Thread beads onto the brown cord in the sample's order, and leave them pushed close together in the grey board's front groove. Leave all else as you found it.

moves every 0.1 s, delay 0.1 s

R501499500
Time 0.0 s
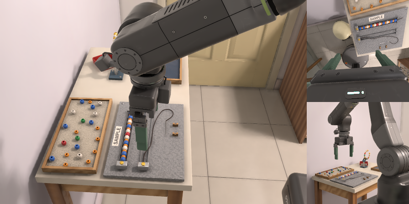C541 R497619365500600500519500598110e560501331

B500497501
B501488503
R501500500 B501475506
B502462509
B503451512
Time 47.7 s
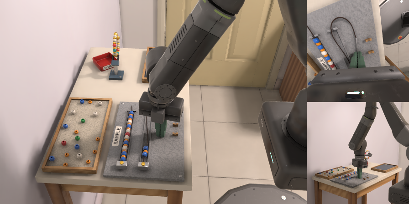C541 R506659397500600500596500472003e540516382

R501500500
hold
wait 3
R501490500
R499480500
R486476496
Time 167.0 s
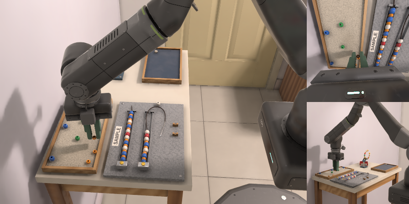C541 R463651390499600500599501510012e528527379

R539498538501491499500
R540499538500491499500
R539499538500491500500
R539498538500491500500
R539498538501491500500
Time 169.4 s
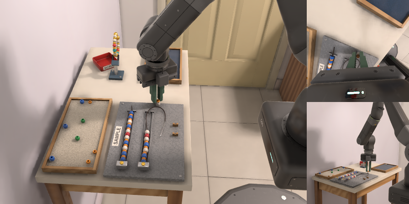C541 R503655429500600500590500543011e541516403

hold
hold
R501500500
hold
hold
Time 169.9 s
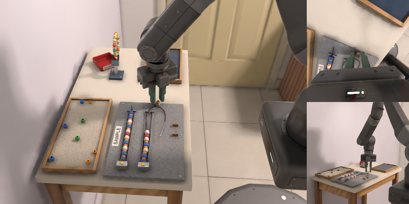C541 R504656429500600500591500542020e541516403

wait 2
R501489500
R498480499500498500500
R484480492500492501500
R468487485500485500500
R457494481500481500500
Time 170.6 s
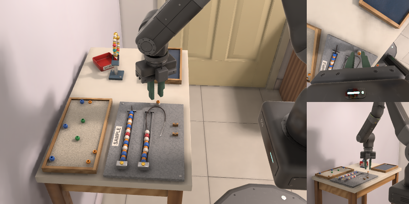C541 R501650428499600500588500547020e544514401

R454498480500479500500
R453500479500479500500
R453500479500479500500
R453500479500479500500
R453500480500478501500
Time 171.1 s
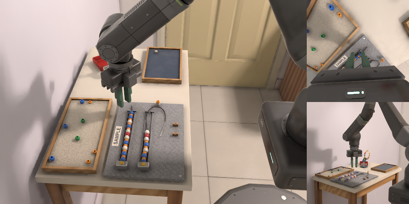C541 R476649418500600500565500576020e534521394

R453500480500478501500
R453500480500479501500
R454500480500479500500
R456501481500480500500
R465504486499485501500
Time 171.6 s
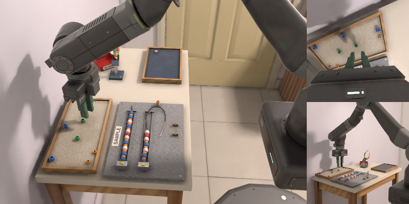C541 R451649408500600500530499595020e522534389

R475507491499490501500
R485510496500495501500
R491511499
R497507501
R500502501
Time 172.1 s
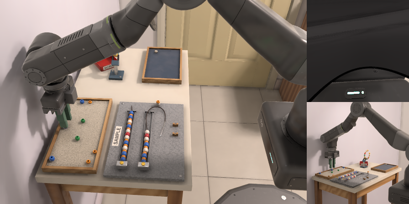C541 R438654403500600500514500599020e514544386

hold
hold
R501503500
R501507500
R501509500
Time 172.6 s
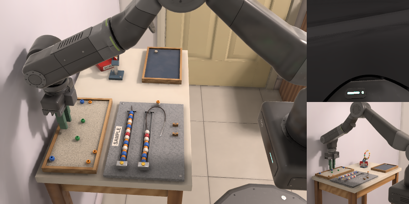C541 R438655404499600500514500599020e514545386

R500508501
hold
R501501500
R501499500500500500490
R501499500
hold
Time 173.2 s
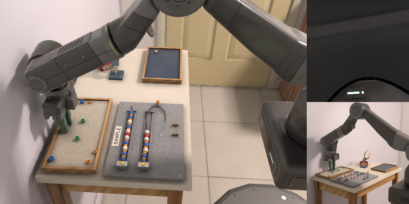C541 R437658404500600500514500599020e512547387

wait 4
R501499500500500500496
hold
hold
R502490500
R506481501
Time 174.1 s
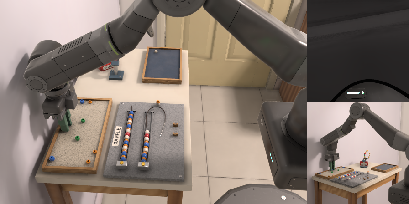C541 R437658404500600500514500599012e512547387

R521480507
R537486514
R546492518
R549496518
R550498518
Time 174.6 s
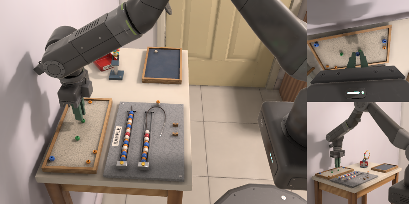C541 R451651408499600500514500599012e521534389

R550498518
R550498518500500499500
R549498518
R549498518
R549498518
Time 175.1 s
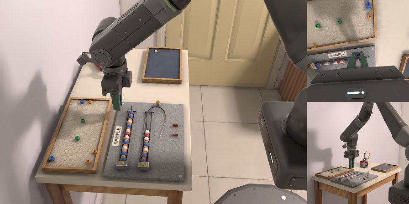C541 R477650418500600500514500599012e533522395

R549498518
R547498517
R539500513
R528503509
R516507505
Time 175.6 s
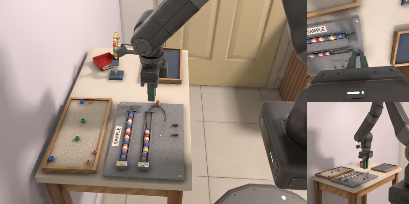C541 R501650427500600500514500599012e544513400

R507508502
R503506500
hold
hold
hold
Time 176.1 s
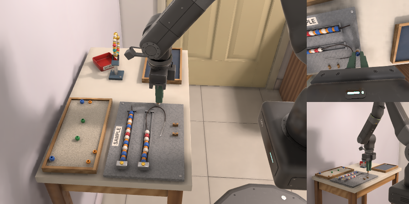C541 R505653428500600500514500599012e543514402

R500501500
R500503500500500500510
R501502500500500500506
hold
hold
hold
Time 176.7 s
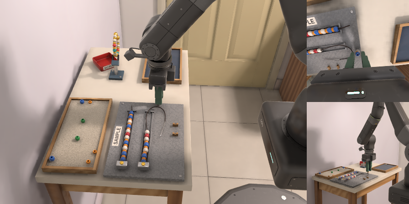C541 R505654428500600500514500599018e543515402

R500500499
hold
hold
hold
R502490500
R500481498
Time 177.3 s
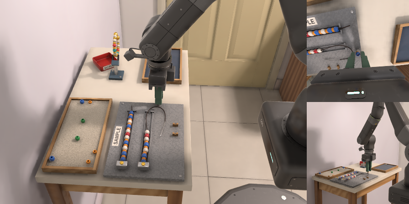C541 R505654428500600500514500599018e543515402

R492478489
R481483478500499500500
R473492469500498500500
R469499464500498501500
R468502462500498501500
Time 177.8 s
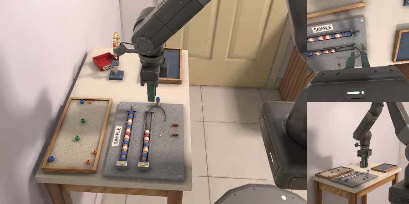C541 R498646420500600500513500599018e546512396

R468503462500498500500
R468503462500498500500
R468503462499498500500
R468502462499498500500
R468502463500498501500
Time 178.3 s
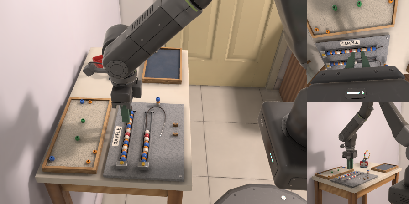C541 R480648400500600500509500600018e537518385

R468503463500498501500
R470503465
R476506474499499500500
R483509484
R489511493500499501500
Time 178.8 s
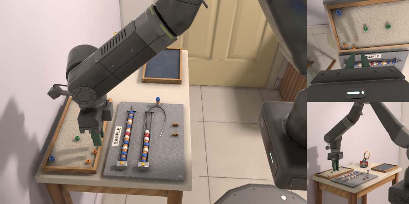C541 R464650382500600500506500600018e529526375

R492511498
R496507501
hold
hold
hold
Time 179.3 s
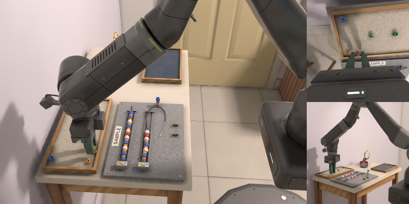C541 R459654380500600500505500600018e525530373

hold
hold
R501499501
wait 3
R501503500
R501507500
R501509500
R501508500
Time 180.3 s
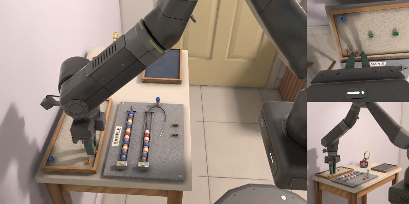C541 R460656380499600500505500600018e525531373

R501505500
hold
R501499501
R501499501500500500490
hold
hold
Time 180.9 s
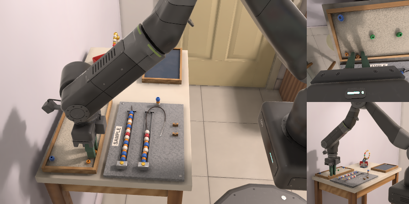C541 R460658381500600500505500600018e523532373

hold
hold
hold
R502488501500501500500
R505479505500503500500
R516479518500510500500
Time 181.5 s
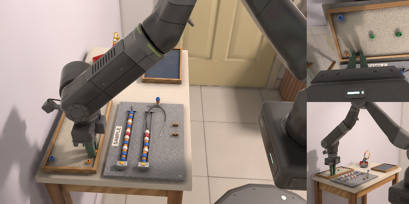C541 R460657381500600500506500600011e524531373

R528486532499518500500
R535490540499522500500
R537493541500524499500
R537496541500524499500
R537496541500524500500
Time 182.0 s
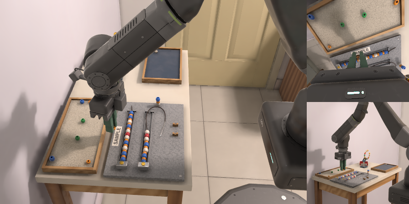C541 R474650396500600499537501593011e533521383

R537495542501524500500
R537495541501524500500
R537496541500524499500
R536496539500523499500
R531498533500519500500
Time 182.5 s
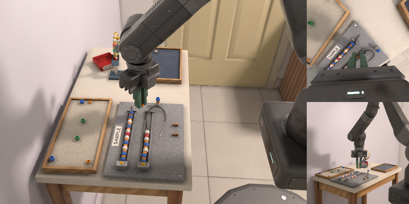C541 R493648418500600499573501568011e542514395

R523501524501515500500
R513506514501509500500
R506509505
R502506501
hold
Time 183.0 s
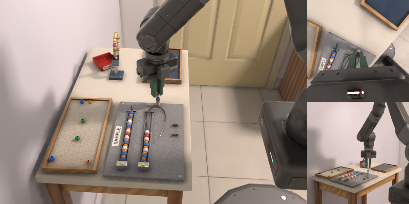C541 R504650429500600500587500549011e545513402

R501499500500500500500
hold
hold
R500501499
R500503499500500500508
hold
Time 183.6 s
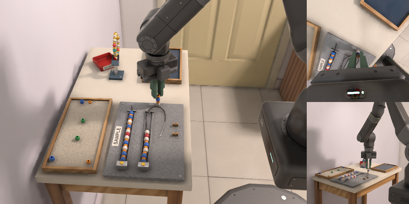C541 R504650429500600500587500549011e545513402

hold
hold
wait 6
R501500499
hold
hold
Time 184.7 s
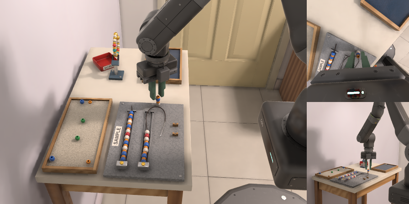C541 R503651429500600500587500549019e544514402

hold
R501488499
R502478498499502500500
R504481490493509499500
R505491482485516498491
R505499478481520497500
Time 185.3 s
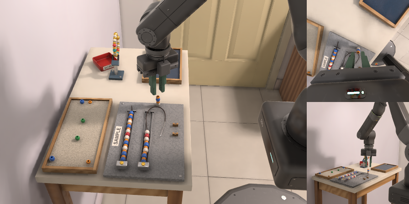C541 R504645427500600496590502544019e549511401

R505502477480521497500
R506503476480522497500
R506503477480522498500
R507504477480522498500
R507505479480521497500
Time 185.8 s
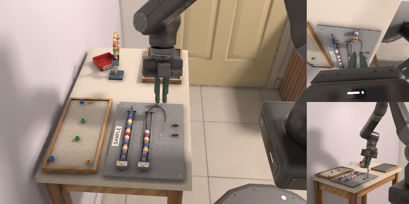C541 R506646416496592461600506505010e548512408

R506509481480518498500
R504514485481515499500
R503518491484509501500
R502518497489503502500
R501511500494500501500
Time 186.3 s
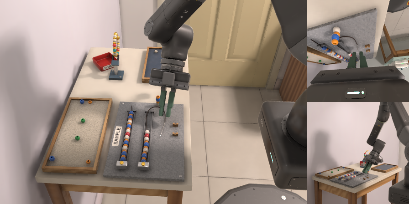C541 R508652407483574435597500474010e542521420

R501503500
hold
hold
hold
R501502499
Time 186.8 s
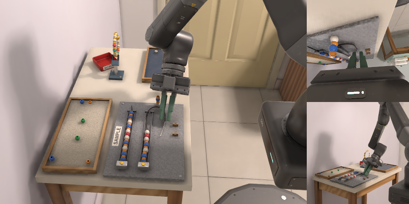C541 R509655407482571432597500474010e540525424

R502505499
R502506499500501501500
R501504499
R501502499
hold
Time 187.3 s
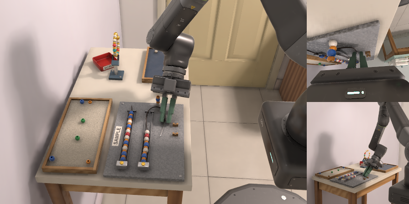C541 R509657407481570432596500474010e539526425

R500501499501500500490
hold
hold
hold
hold
hold
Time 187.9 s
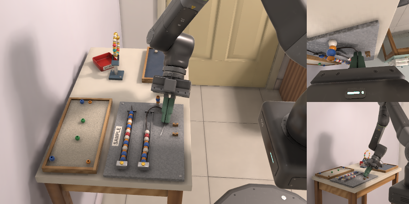C541 R509657407481571432596500474001e539526425

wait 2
R500491499502497503500
R501482499504493506500
R502477500508488510500
R502477502510484513500
R502479503512482516500
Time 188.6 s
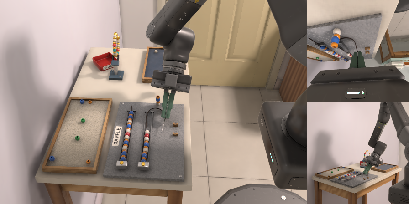C541 R509652407482573435598509484001e543520421

R502482504512481517500
R502483504512481516500
R502483504512481516500
R502483504513481517500
R501484505512481517500
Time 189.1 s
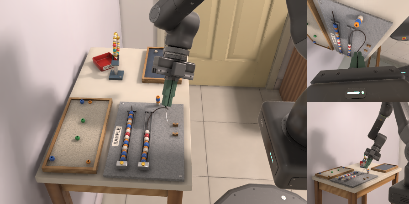C541 R510642409480581445590537522001e553510412

R501486506512481516500
R500489507512481516500
R500493507512481516500
R500496508512481517500
R499497510513481517500
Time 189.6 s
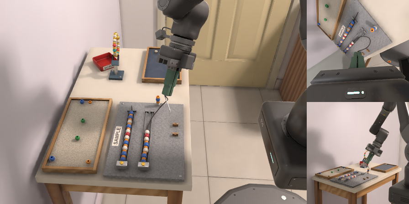C541 R510635413472585456561551560001e562504408

R499499510513481516500
R499499510512481516500
R499499510512481517500
R498499511512481517500
R498499511513481517500
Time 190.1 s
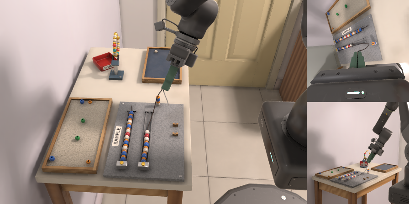C541 R509635418460584464519547586001e566503409

R498499510513481517500
R498499510512481517500
R497498511512481516500
R496498511513481516500
R497498509512481516500
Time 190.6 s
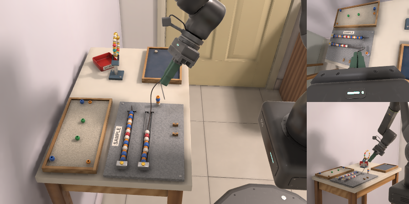C541 R507634425447578466476525594001e567504414

R497499509511483515500
R498502507508487511500
R499505503505492507500
hold
R500501499501499501500
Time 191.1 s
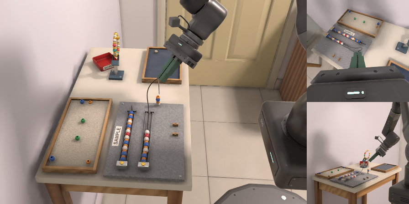C541 R506635429440571464449501586001e565507421

hold
hold
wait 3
R501502499501500501500
R501505499502500502500
R500508500502500501500
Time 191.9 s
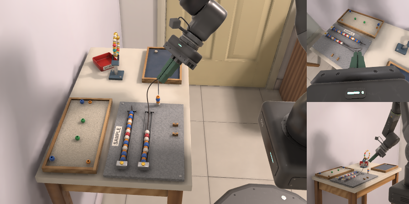C541 R506636429439571464448499586001e565507421

R500509500
R500513499
R501516499
R501516500
R501514500
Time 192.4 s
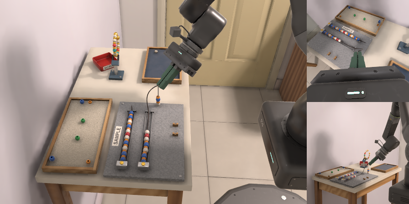C541 R506642429438571465448497586001e561511426

R500508499501502497500
R500503499501503492500
R500499498501505487500
R499499498501507484500
R499500498502508483500
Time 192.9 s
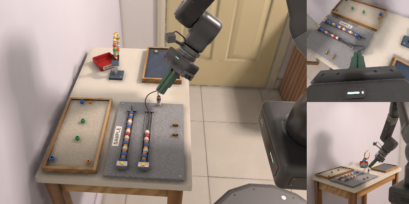C541 R505646429445577468452502588001e558512424

R499501499502508482500
R498501499503508482500
R498501499504508482500
R498501499505507483500
R498502499505507483500
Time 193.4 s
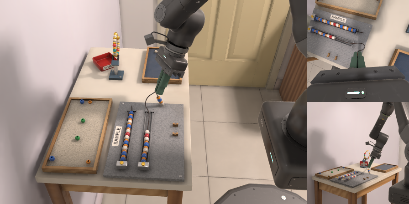C541 R504647429469592478467512594001e554510411

R499503499504507482500
R499504499505507482500
R499504500506507483500
R499504499506506483500
R500505499506506483500
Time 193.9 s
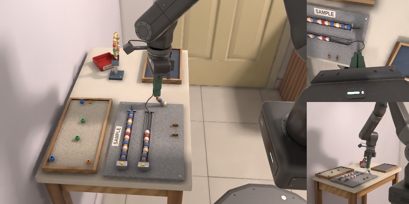C541 R503649428498599488483511598001e546513405

R499505499506505483500
R500505499507505483500
R500505499507504482500
R500505499506503482500
R500506500506503482500
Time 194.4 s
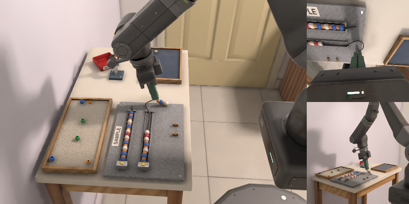C541 R502651428530596498494504600001e534522402

R501506500504502482500
R501506499501501482500
R501506500500500481500
R501504500500499481500
R500500501502496483500
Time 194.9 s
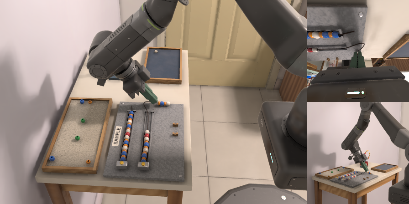C541 R502655428560580502497500600001e520537401

R500496504503492485500
R500493506504489486500
R500491507504487487500
R500490507504486487500
R501490508505486487500
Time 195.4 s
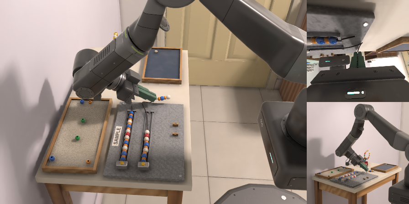C541 R502653430579560516482497598001e512549398

R502490508505486487500
R502490508505486487500
R502490508504486488500
R503490508504486488500
R504490509505486487500
